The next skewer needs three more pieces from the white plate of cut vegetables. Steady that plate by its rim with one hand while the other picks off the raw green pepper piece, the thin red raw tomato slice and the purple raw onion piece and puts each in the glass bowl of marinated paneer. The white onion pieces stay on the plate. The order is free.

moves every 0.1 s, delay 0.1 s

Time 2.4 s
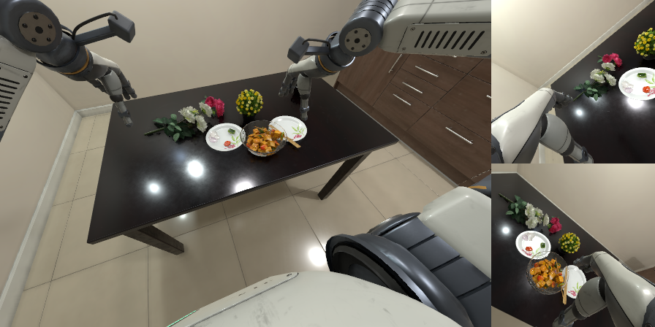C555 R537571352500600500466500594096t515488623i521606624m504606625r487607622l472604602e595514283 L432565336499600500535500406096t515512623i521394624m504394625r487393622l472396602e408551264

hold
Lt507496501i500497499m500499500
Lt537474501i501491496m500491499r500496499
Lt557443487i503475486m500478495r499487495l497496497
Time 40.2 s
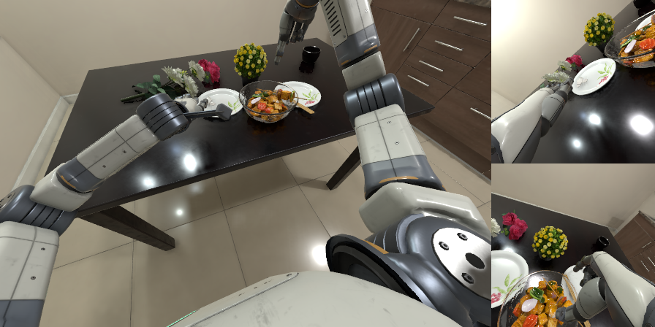C554 R526546384482598503518500598051t516502625i515591625m506544574r490541565l479540559e559543316 L463583340496596526516526405028t555396574i527360601m504347601r483355597l460378585e413565271

L501496495
Li500497496
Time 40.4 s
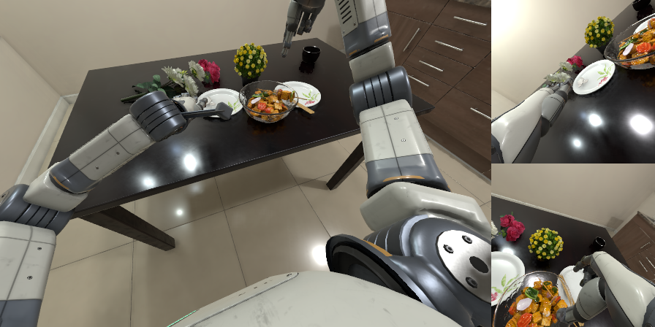C554 R528543383482598503518500598051t515501624i515591625m506544574r490540566l479539559e559542316 L464582338496597526516526405028t555396574i527359601m504347601r483355597l460378585e413564271

hold
R500500500 Li500501500
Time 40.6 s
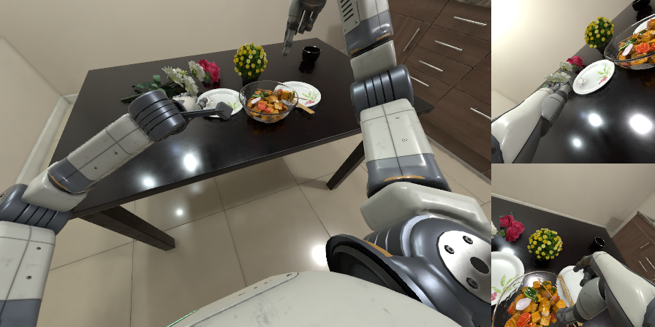C554 R528543383483598503518500598051t515501624i515591625m506544574r490540566l478539559e559542316 L464581338496597526516526405028t555396574i526359601m504347601r483355597l460378585e413564271

Li500497496
hold
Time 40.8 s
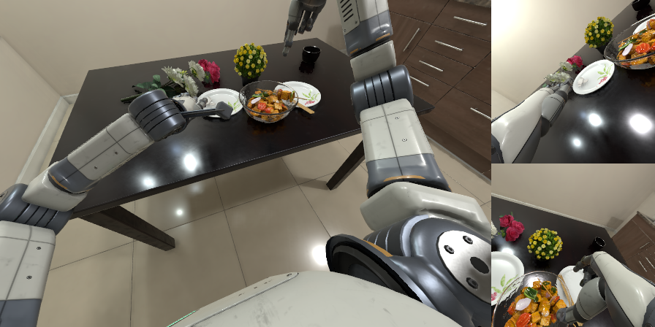C554 R528543383483598503518500598051t515501624i515591625m506544574r490540566l478539559e559542316 L464581338496597525516526405028t555396574i526361603m504347601r483355597l460378585e413564271

hold
hold
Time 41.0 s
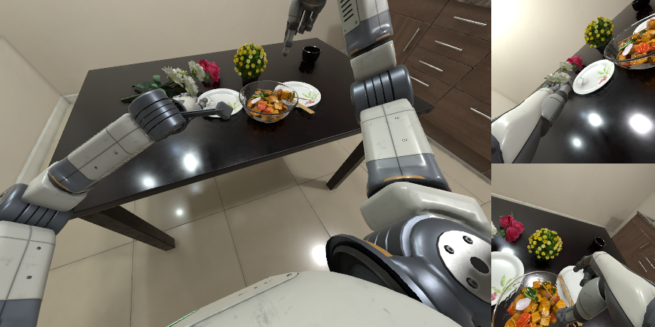C554 R528543383483598503518500598051t515501624i515591625m506544574r490540566l478539559e559542316 L464581338496597525516526405028t555396574i526359601m504347601r483355597l460378585e413564271

hold
Li500501500
Li501497496
hold
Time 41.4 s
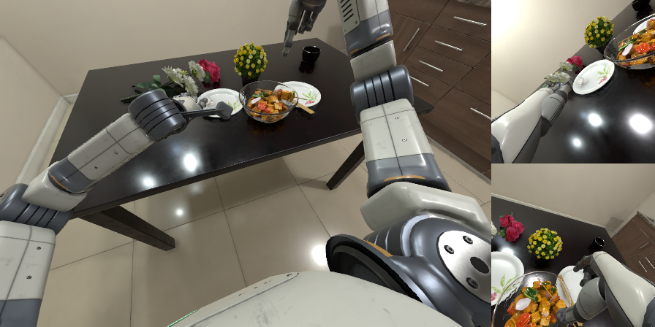C554 R528543383483598503518500598051t515501624i515591625m506544574r490540566l478539559e559542316 L464581338496597525516526405028t555396574i526361602m504347601r483355597l460378585e413564271

hold
hold
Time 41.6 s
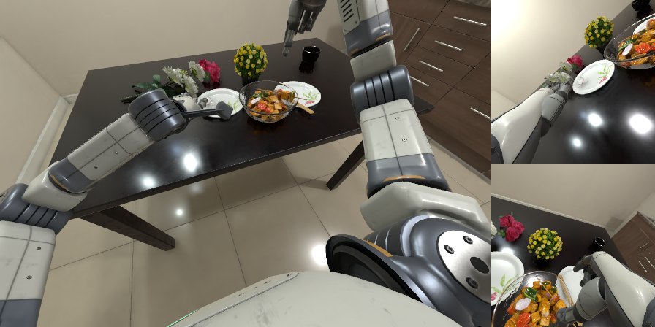C554 R528543383483598503518500598051t515501624i515591625m506544574r490540566l478539559e559542316 L464581338496597525516526405028t555396574i527359601m504347601r483355597l460378585e413564271

hold
Li500501500
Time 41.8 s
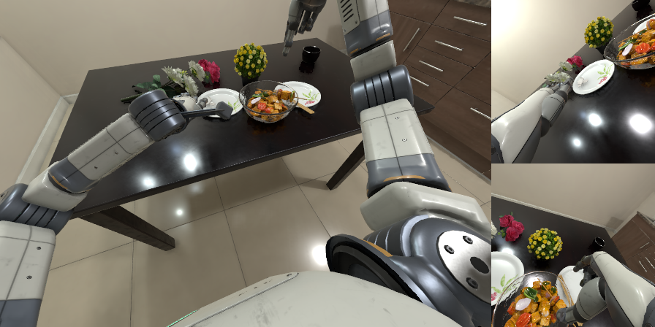C554 R528543383483598503518500598051t515501624i515591625m506544574r490540566l478539559e559542316 L464581338496597525516526405029t555396574i527359600m504347601r483355597l460378585e413564271

Li500497496
hold
hold
hold
Li500501500
Li500497497
hold
hold
Li500500499
Li500500499
Li500500499
Li501497496
hold
hold
Li500497496
Li500497496
hold
hold
hold
hold
hold
hold
hold
hold
hold
hold
hold
hold
hold
hold
Li500501500
Li500497496
hold
hold
hold
hold
hold
Li500501500
Li501497496
hold
hold
hold
Li500497496
Li500501500
Li500497496
hold
hold
hold
Li500501500
Li500497496
hold
hold
hold
Li500501500
Li501498497
Li501497496
hold
hold
hold
Li500497496
hold
hold
hold
hold
hold
hold
hold
hold
hold
hold
hold
hold
hold
hold
hold
hold
hold
hold
hold
hold
hold
hold
hold
hold
hold
hold
hold
hold
Li500501500
Li500497496
hold
hold
hold
hold
hold
Li500501500
Li501497496
hold
hold
hold
Li500497496
Li500501500
Li500497496
hold
hold
hold
Li500501500
Li500497496
hold
hold
hold
Li500501500
Li501498497
Li501497496
hold
hold
hold
Li500497496
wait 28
Li500501500
Li500497496
done
